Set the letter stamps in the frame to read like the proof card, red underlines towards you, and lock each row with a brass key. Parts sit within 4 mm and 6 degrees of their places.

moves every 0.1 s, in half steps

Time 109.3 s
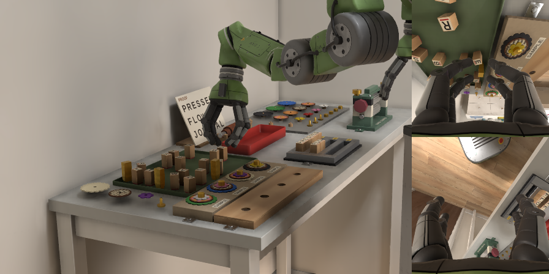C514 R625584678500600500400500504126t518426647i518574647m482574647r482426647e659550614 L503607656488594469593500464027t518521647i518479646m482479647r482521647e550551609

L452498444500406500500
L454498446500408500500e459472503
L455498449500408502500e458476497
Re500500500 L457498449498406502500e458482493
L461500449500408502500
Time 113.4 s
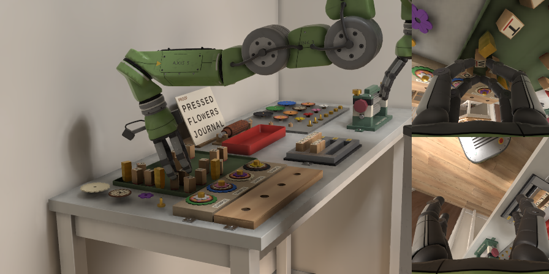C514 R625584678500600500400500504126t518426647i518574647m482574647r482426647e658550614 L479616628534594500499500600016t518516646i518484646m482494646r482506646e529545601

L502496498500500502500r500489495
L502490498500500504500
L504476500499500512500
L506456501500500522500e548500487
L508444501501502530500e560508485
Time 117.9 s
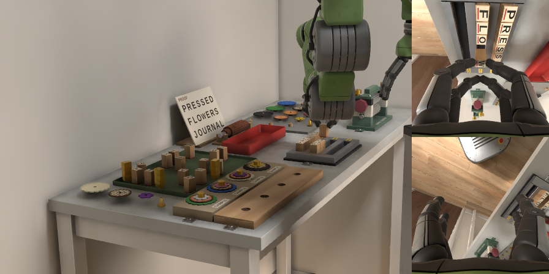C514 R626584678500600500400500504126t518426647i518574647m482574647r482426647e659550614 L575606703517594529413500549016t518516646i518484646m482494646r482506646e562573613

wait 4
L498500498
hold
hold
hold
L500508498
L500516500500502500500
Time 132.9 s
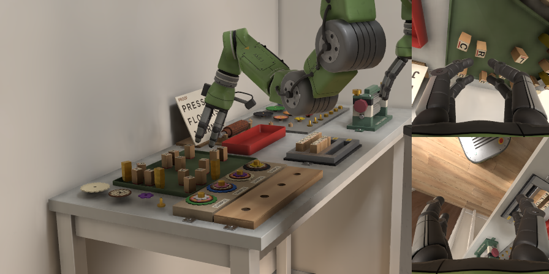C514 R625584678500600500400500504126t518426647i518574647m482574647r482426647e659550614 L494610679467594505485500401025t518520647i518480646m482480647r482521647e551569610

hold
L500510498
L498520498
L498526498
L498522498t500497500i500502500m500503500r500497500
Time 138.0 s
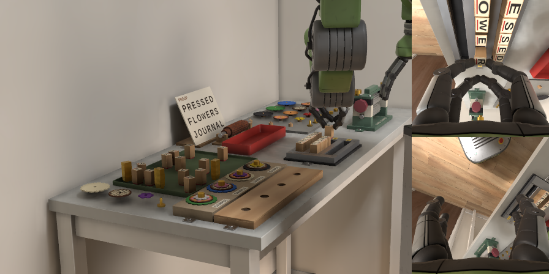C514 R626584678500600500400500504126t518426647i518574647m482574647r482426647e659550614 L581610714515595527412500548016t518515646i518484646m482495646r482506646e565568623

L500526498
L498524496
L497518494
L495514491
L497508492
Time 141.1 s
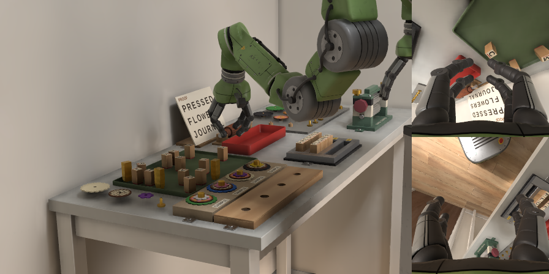C514 R625584678500600500400500504126t518426647i518574647m482574647r482426647e658550614 L506607688492594532404501473025t518520646i518480646m482479647r482520647e551571607

L372500453500462502500
L374502454500462502500
L378506454500462502500
L390510457502464502500
L409510466500470504500
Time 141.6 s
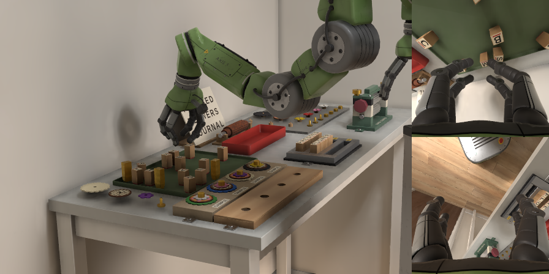C514 R625584678500600500400500504126t518426647i518574647m482574647r482426647e659550614 L474609677482594528418501443025t518520646i518480646m482479647r482520647e541570609

L432510474500478502500
L461506486500488502500
L483502492500494502500
L494498497
hold
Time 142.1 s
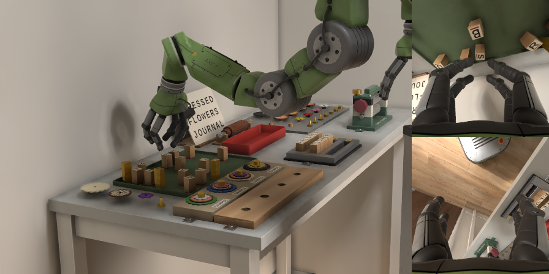C514 R625584678500600500400500504126t518426647i518574647m482574647r482426647e659550614 L466610674479594526423500437025t518520646i518480646m482479647r482520647e537569610

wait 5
L504496500
hold
L502498498
hold
hold
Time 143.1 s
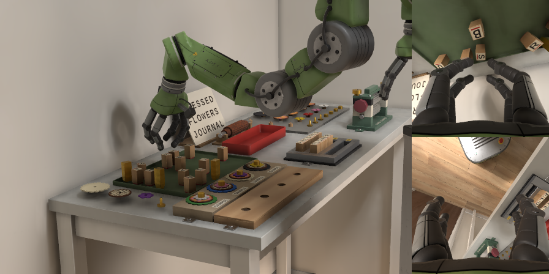C514 R625584678500600500400500504126t518426647i518574647m482574647r482426647e659550614 L467610675479594526423500437025t518520646i518480646m482479647r482520647e537569610

L502508498
L502520498
L500526498
L500524498t500498501i500502501m500503500r500497500
L502514498t500496501i500504501m500506500r500495500
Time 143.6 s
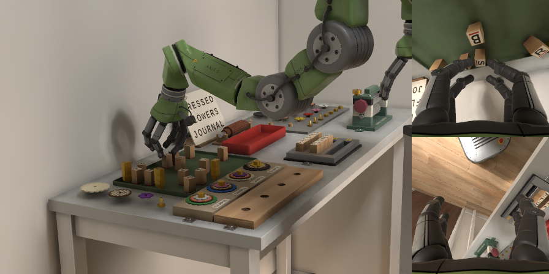C514 R625584678500600500400500504126t518426647i518574647m482574647r482426647e659550614 L467615675479594526423500437023t518519647i518480647m482481647r482519647e538570609

L502506498t500495500i500505500r500495500
L502502500t500494500i500506500m500506500r500494500
Lt500499500i500501500m500506500r500494500
Lm500506500r500494500
Li500501499m500506500r500494500
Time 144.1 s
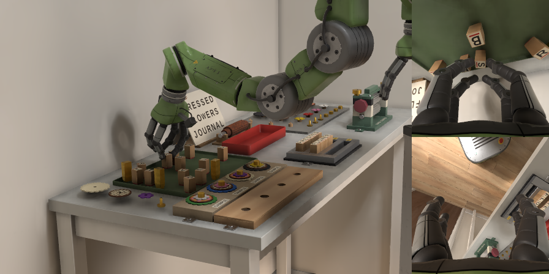C514 R625584678500600500400500504126t518426647i518574647m482574647r482426647e659550614 L467616675479594526423500437018t518517647i518482647m482490647r482511647e538570609

Lt500499499m500506500r500494500
Lm500506499r500494499
Lt500494498i500507498m500505498r500496498
Lt500491497i500512496m500509495r500492495
L502496498t500489496i500516494m500512493r500488493
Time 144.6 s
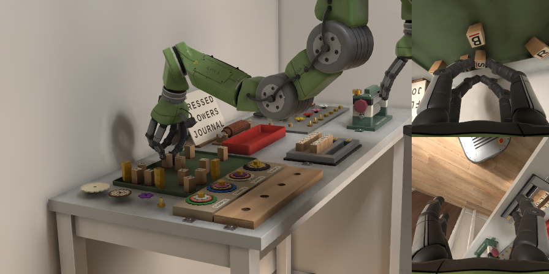C514 R625584678500600500400500504126t518426647i518574647m482574647r482426647e659550614 L467616675479594526423500437016t518515647i518483647m482494646r482507646e538570609

L502492498
L500484498
L502468498r500489495
L506450499500502500500
L517440506500506500500
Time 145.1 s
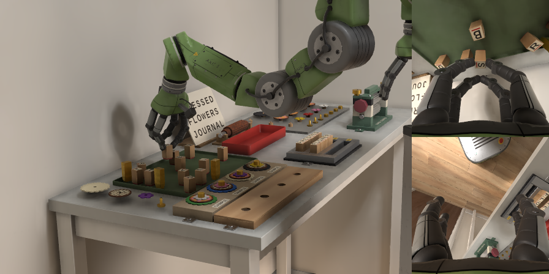C514 R625584678500600500400500504126t518426647i518574647m482574647r482426647e659550614 L467608675479594526422500437015t518515647i518484647m482495646r482506645e537569609

L533440512500510500500e501494508
L558456523500518500500
L583476532500528500500
L608490540500534500500
L622494546500538500500
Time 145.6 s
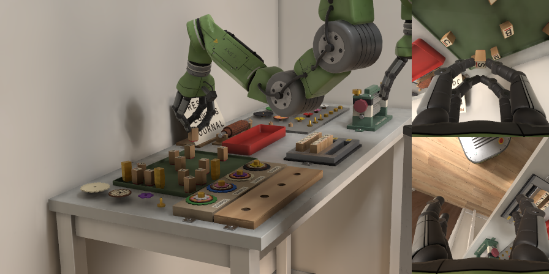C514 R625584678500600500400500504126t518426647i518574647m482574647r482426647e659550614 L488601683485594530410499456015t518515647i518484647m482495646r482506645e543569609

L628498547500542498500
L629498549500542498500
L630500547500542498500
L629500549500542498500
L630500547500542498500
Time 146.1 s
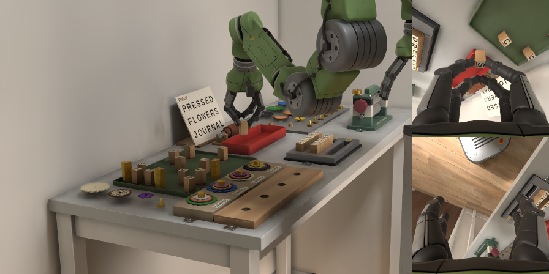C514 R625584678500600500400500504126t518426647i518574647m482574647r482426647e659550614 L522600695497594534400499492015t518515647i518484647m482495646r482506645e552570609

L630500547500542498500
L630500547500542498500
L630500547500542498500
L630502547500544498500
L630506545500542498500e522500541
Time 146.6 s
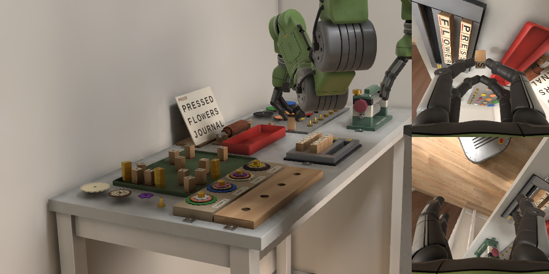C514 R626584678500600500400500504126t518426647i518574647m482574647r482426647e659550614 L556601707510594532405500530015t518515647i518484647m482495646r482506645e558568615

L624510544502540498500
L614514541502538498500
L593516533500532498500
L570516522500522498500
L543512513502514498500
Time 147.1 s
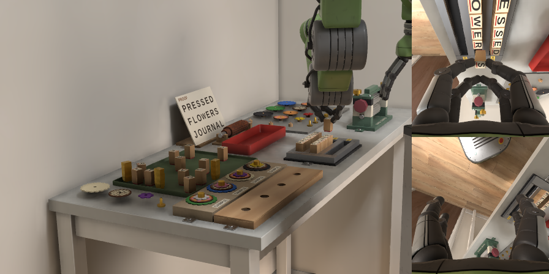C514 R626584678500600500400500504126t518426647i518574647m482574647r482426647e659550614 L580605715518594528416500554015t518515647i518484647m482495646r482506645e564568624

L519506506
hold
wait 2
L500498498
hold
hold
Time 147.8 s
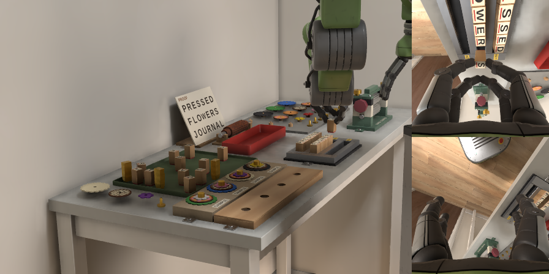C514 R626584678500600500400500504126t518426647i518574647m482574647r482426647e659550614 L582605716519594528417500556015t518515647i518484647m482495646r482506645e565568624

hold
hold
L498498498
hold
L498500498
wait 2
L500506498500496500500
L500516500500494500500
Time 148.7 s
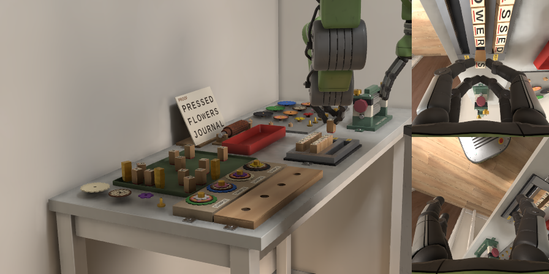C514 R626584678500600500400500504126t518426647i518574647m482574647r482426647e659550614 L582606716519594528417500556015t518515647i518484647m482495646r482506645e564568624

L500524500500494500500
L500526498
L500528496500500500500
L500524498
L498518496
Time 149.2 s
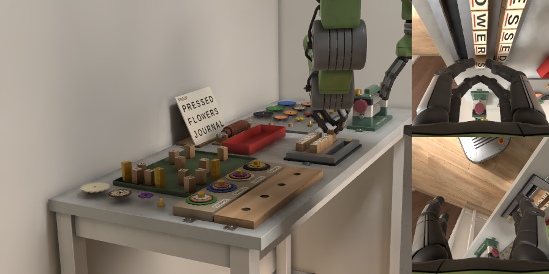C514 R626584678500600500400500504126t518426647i518574647m482574647r482426647e659550614 L582613716518594528415500553015t518515647i518484647m482495646r482506645e565570623

L497514494
L495508491
L497504494
hold
hold
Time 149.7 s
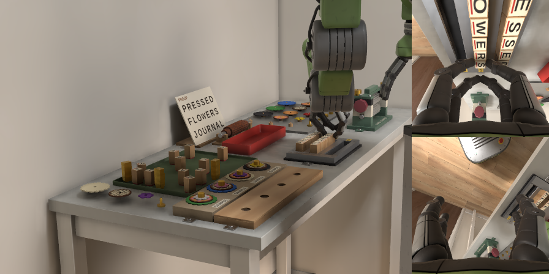C514 R626584678500600500400500504126t518426647i518574647m482574647r482426647e659550614 L581616715518594529415500553015t518515647i518484647m482495646r482506645e564571622

hold
L498500498t500495498i500508497m500506497r500494497
L498502496t500501500i500501500m500501500r500499500
Li500499500m500499500r500501500
L500498498t500501500i500498500m500499500r500502500
L500494498t500502500i500498500m500498500r500502500
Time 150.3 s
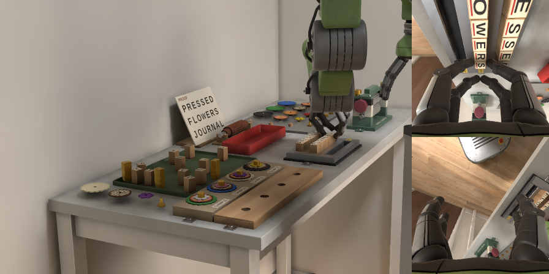C514 R626584678500600500400500504126t518426647i518574647m482574647r482426647e659550614 L581616715518594529415500553020t518517647i518482647m482493646r482508646e564571621

L500488498t500499500i500501500m500500499r500499500
L500482498t500503500i500497500m500496500r500504500
L498478498t500501500i500499500m500491501r500508501
L489470493i500500499m500491501r500509501
L474462483500502500500t500499500
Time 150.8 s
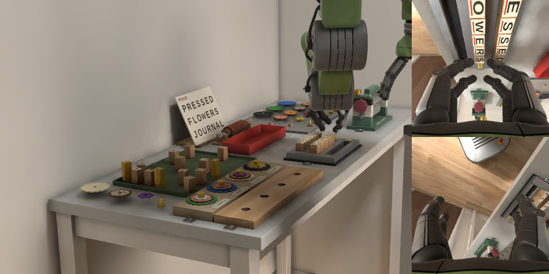C514 R626584678500600500400500504126t518426647i518574647m482574647r482426647e659550614 L579610714518594529415500553022t518519647i518481647m482485647r482516647e564570622

L449468472500504500500i500501500m500497500r500503500
L424482459500506500500m500498500
L403492447500508500500
L388496439500510500500r500501500
L382500436498510500500
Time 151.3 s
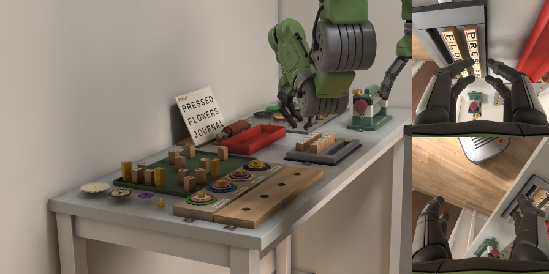C514 R626584678500600500400500504126t518426647i518574647m482574647r482426647e659550614 L559606704520594528419500558021t518518647i518482647m482482647r482518647e558571613

L380502436498510502500
L380500436500510502500
L380500436500510502500
L380500436500510500500
L380500436498510502500e464498500
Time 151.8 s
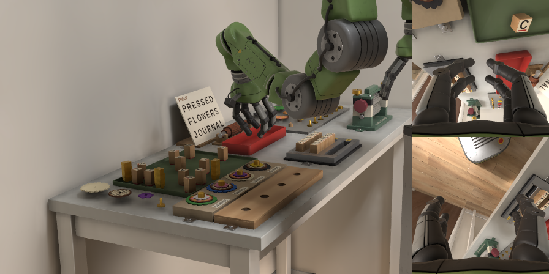C514 R626584678500600500400500504126t518426647i518574647m482574647r482426647e659550614 L528607687523594526424500565021t518518647i518482647m482482647r482518647e551570608

L380498436498508502500e457496503
L380498436498508502500
L380500436500510502500
L380500436500510502500
L382498436500510502500
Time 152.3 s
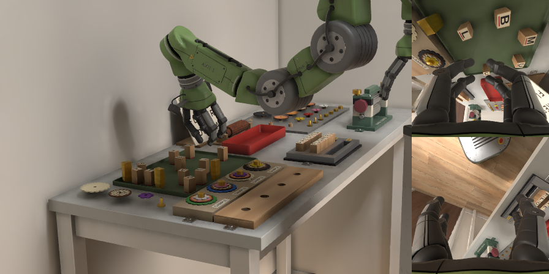C514 R625584678500600500400500504126t518426647i518574647m482574647r482426647e659550614 L493607669525594524431500572021t518518647i518482647m482482647r482518647e538568609

L382498436500510502500
L382498436498508502500
L380498436498508502500
L386498441500508502500
L394500444500508502500
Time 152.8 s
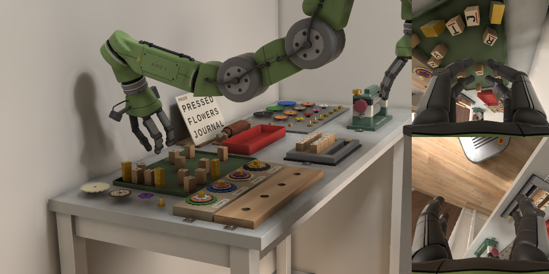C514 R625584678500600500400500504126t518426647i518574647m482574647r482426647e659550614 L462607654528594521437501578021t518518647i518482647m482482647r482518647e517560610

L413500452500508504500
L438498465500506504500
L464498480
L483496490
hold
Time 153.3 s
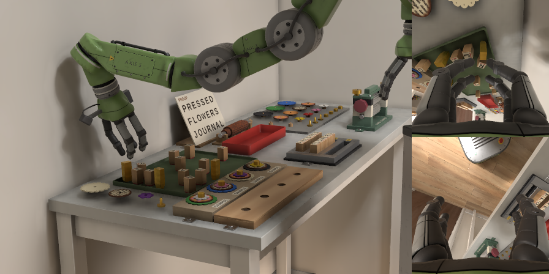C514 R625584678500600500400500504126t518426647i518574647m482574647r482426647e659550614 L449607647528594521440500580021t518518647i518482647m482482647r482518647e505554609

hold
hold
hold
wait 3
L504498500
hold
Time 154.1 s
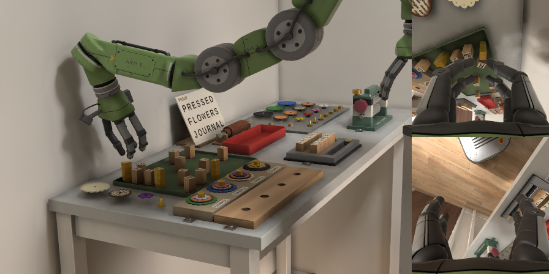C514 R625584678500600500400500504126t518426647i518574647m482574647r482426647e659550614 L449607647527594520440500580021t518518647i518482647m482482647r482518647e505554609

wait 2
L502500500
L502502504
L501510506
L502516504
L502520502
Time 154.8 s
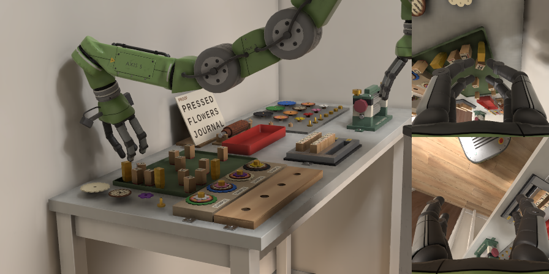C514 R625584678500600500400500504126t518426647i518574647m482574647r482426647e659550614 L449610648527594520440500580021t518518647i518482647m482482647r482518647e505555609

L502518500t500496500i500503500m500503500r500497500
L504514498500498500500t500494500i500505500m500505500r500495500
L504506498t500494500i500505500m500505500r500495500
L502502498t500494500i500506500m500505500r500494500
Lt500499500i500501500m500505500r500494500
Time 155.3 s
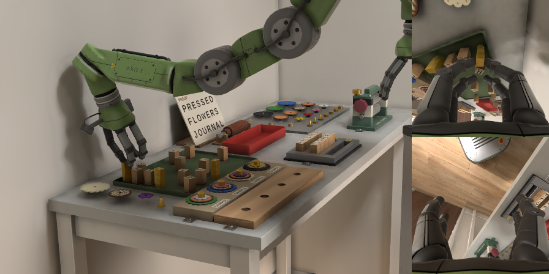C514 R625584678500600500400500504126t518426647i518574647m482574647r482426647e659550614 L449613649527594521439500579011t518512647i518485647m482487647r482513647e505556609

Lt500500499m500505500r500494500
Lm500505500r500494500
Lm500505500r500495500
Lt500496499i500505498m500503499r500496498
Lt500491497i500513495m500510495r500490494
Lt500486494i500520491m500517490r500483490
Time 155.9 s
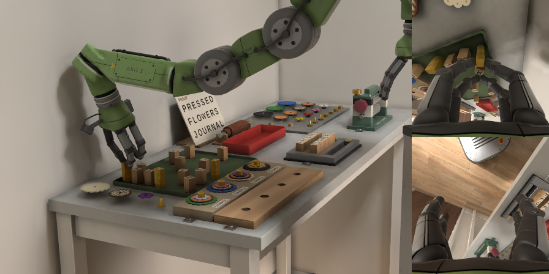C514 R625584678500600500400500504126t518426647i518574647m482574647r482426647e659550614 L449613648527594521439500579010t518512647i518486647m482493646r482506646e505556609

L502496498t500486493i500521490m500518490r500482490
L502490498
L502482500t500486494i500521491
L502466500
L506452503
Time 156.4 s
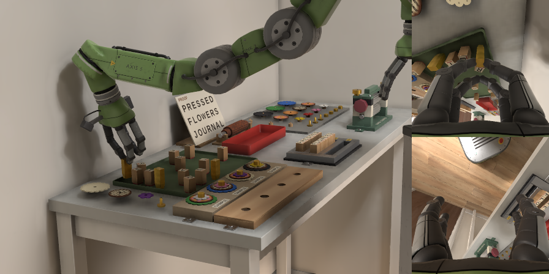C514 R625584678500600500400500504126t518426647i518574647m482574647r482426647e659550614 L449610649527594521439500579009t518511646i518487647m482494646r482505646e505555609

L513450512
L523460527
L537476546500502500500
L549490562
L553496566
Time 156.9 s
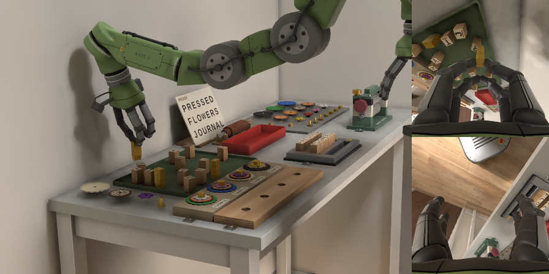C514 R625584678500600500400500504126t518426647i518574647m482574647r482426647e659550614 L456602658527594520440500580009t518511646i518487647m482494646r482505646e509554613

L547498562e521514525
L533508542
L518520522
L507534507
L504542500
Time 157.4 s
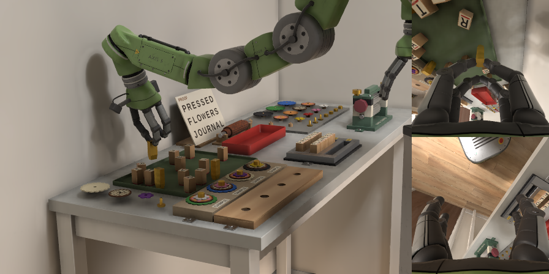C514 R625584678500600500400500504126t518426647i518574647m482574647r482426647e659550614 L463606668527594520440500580009t518511646i518487647m482494646r482505646e513557617

L504534498
L502520498
L502510498
L502506498
L502502498
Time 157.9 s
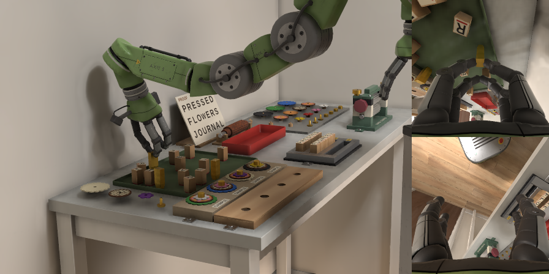C514 R625584678500600500400500504126t518426647i518574647m482574647r482426647e659550614 L464613668527594520440500580009t518511646i518487647m482494646r482505646e513560617

hold
hold
L502500498t500490495i500516493m500513493r500486493
Lt500496499i500506498m500505498r500495498
Lt500501500i500499500m500499500r500501500
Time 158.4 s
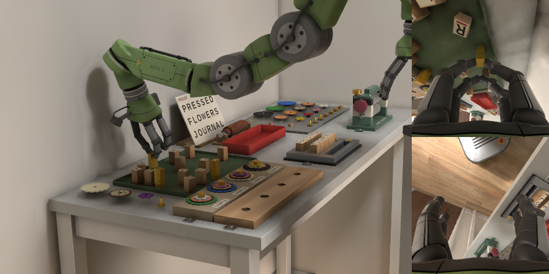C514 R625584678500600500400500504126t518426647i518574647m482574647r482426647e659550614 L463613668527594520440500580010t518512647i518486647m482493646r482505646e513560617

Lt500501500i500499500m500499500
L502492498t500502500i500498500m500499500r500502500
L502486498t500502500i500498500m500498500r500502500
L500482496498500502500t500505500i500495500m500493500r500507500
L497484488495500506500t500507499i500493499m500488500r500512500
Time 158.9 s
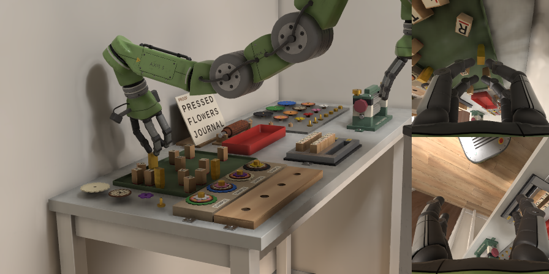C514 R625584678500600500400500504126t518426647i518574647m482574647r482426647e659550614 L463611667526595519440500580020t518517647i518482647m482488646r482511646e513559617

L491490473490498513500t500505500i500496500r500511501
L483496452486494519500i500498500r500508501
L478498431488492515500
L475498415495492506500m500498501r500502500
L477498415507494491500
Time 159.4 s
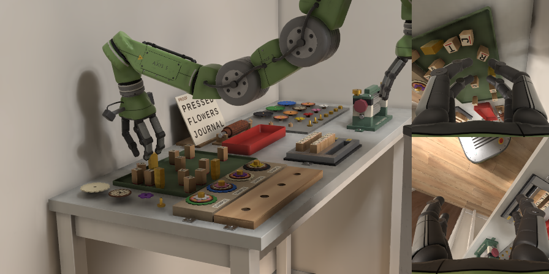C514 R625584678500600500400500504126t518426647i518574647m482574647r482426647e659550614 L457610651516598514435500576027t518521647i518479647m482479647r482521647e516562611

L482496426518494480500
L487496450521496478500
L495496473516498482500
L499496490507500489500
hold
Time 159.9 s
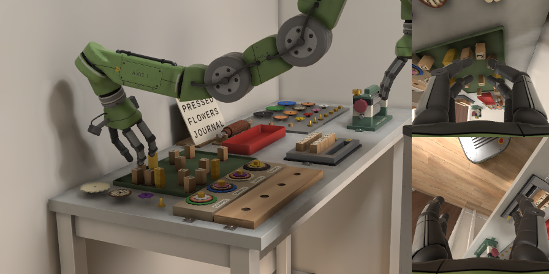C514 R625584678500600500400500504126t518426647i518574647m482574647r482426647e658550614 L455610642530591527433500575027t518521647i518479647m482479647r482521647e510559604

hold
hold
hold
hold
L504510500500508500500
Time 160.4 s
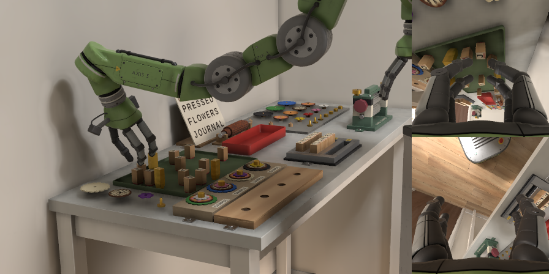C514 R625584678500600500400500504126t518426647i518574647m482574647r482426647e659550614 L455610642531591526434501575027t518521647i518479647m482479647r482521647e509559604

L506520501500516500500
L504524500500514500500
L502522498500508502500t500496500i500503500m500504500r500497500
L502514496t500494500i500505500m500506500r500495500
L502506498t500494500i500505500m500506500r500495500
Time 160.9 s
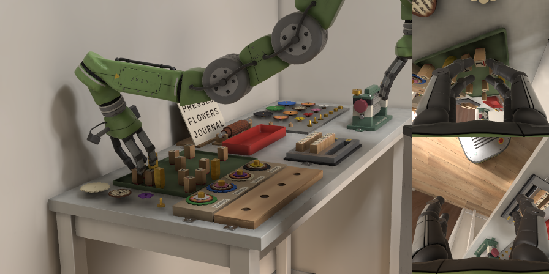C514 R625584678500600500400500504126t518426647i518574647m482574647r482426647e659550614 L455616642533592523441501581019t518516647i518482647m482483647r482518647e509560605

L502500498t500494500i500506500m500506500r500495500
Lt500499500i500501500m500506500r500495500
Lt500500499m500506499r500495500
Lm500506500r500495500
Lm500506500r500495500
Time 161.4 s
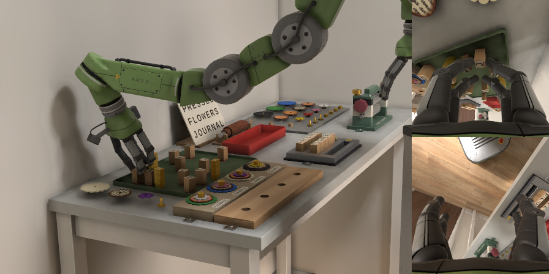C514 R625584678500600500400500504126t518426647i518574647m482574647r482426647e659550614 L455616642532592523441500580019t518516647i518482647m482491647r482511647e509560605

Lm500505500r500495500
Lm500504500r500494500
Lt500497499i500506498m500504498r500497498
Lt500493498i500511497m500509496r500492496
L502492500t500490496i500515494m500513493r500488493
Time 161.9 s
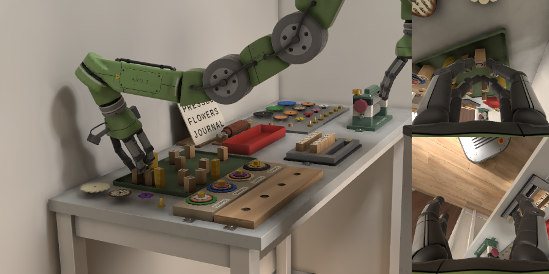C514 R625584678500600500400500504126t518426647i518574647m482574647r482426647e659550614 L455616642532592523441500580016t518516647i518484647m482495647r482507646e509560605

L502482500t500490496m500513493
L504462500t500490496i500514494r500488494
L506444501500496500500i500514495
L511438509500486500500t500490496
L520442520500472498500
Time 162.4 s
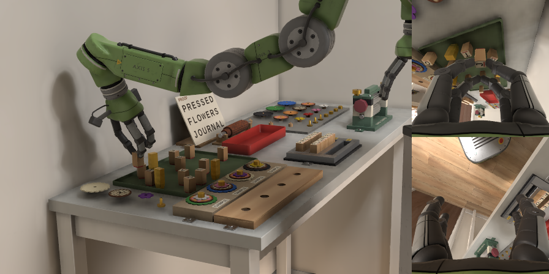C514 R625584678500600500400500504126t518426647i518574647m482574647r482426647e659550614 L456604644530592526435500576016t518515646i518484647m482496646r482507646e510557605

L536460540500452498500e545500497
L548480558500432500500e569522496
L562492571502418500500e591542496
L574498579502408500500e601548493
L583498582502404498500
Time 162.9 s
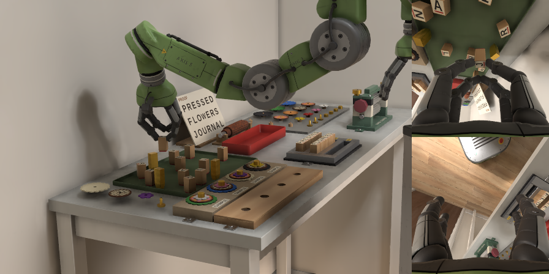C514 R625584678500600500400500504126t518426647i518574647m482574647r482426647e659550614 L471600661506592539401500517016t518515646i518484647m482496646r482507646e530563604

L592498581502404498500
L602498578500404500500
L610498575500406500500
L619500568502406500500
L628500561502404498500
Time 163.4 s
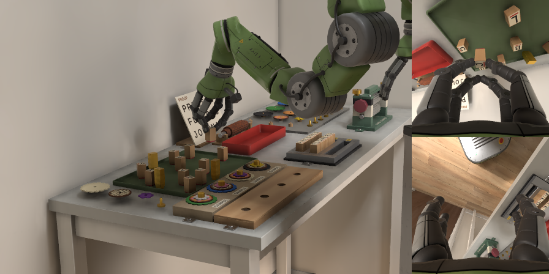C514 R625584678500600500400500504126t518426647i518574647m482574647r482426647e658550614 L495600679476592532418499442016t518515646i518484647m482496646r482507646e553568601

L631498551502408498500
L634500541502410498500
L636500529500412498500
L639500520500412498500
L638500508500412498500
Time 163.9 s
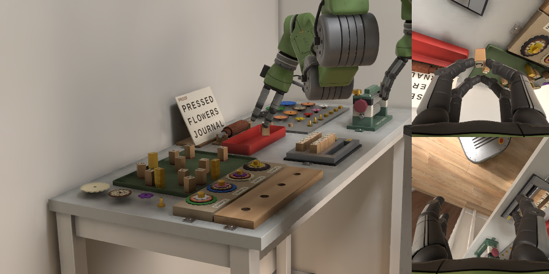C514 R625584678500600500400500504126t518426647i518574647m482574647r482426647e659550614 L534600688459591503494500400015t518515646i518484647m482496646r482507646e560562610

L637502497500414498500
L634504487500412498500
L629510476498410498500
L614516473498418498500
L588518474498432496500
